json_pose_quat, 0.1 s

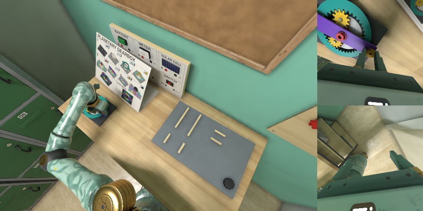R 504 -404 187, 0 0 -100, 0 -100 0, 110. L 122 676 60, 0 -1 -100, 71 -71 0, 24. Camera 276 229 776, 18 41 -89, 88 -46 -4
{"right": {"position": [0.504, -0.404, 0.187], "rotation": [0.000, 1.000, 0.000, 0.000], "gripper": 0.110}, "left": {"position": [0.122, 0.676, 0.060], "rotation": [0.002, 0.923, 0.384, -0.003], "gripper": 0.024}}

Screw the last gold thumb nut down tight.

{"right": {"position": [0.505, -0.404, 0.187], "rotation": [0.001, 1.000, 0.000, 0.000]}, "left": {"position": [0.123, 0.677, 0.056], "rotation": [0.004, 0.988, 0.153, -0.002], "gripper": 0.007}}
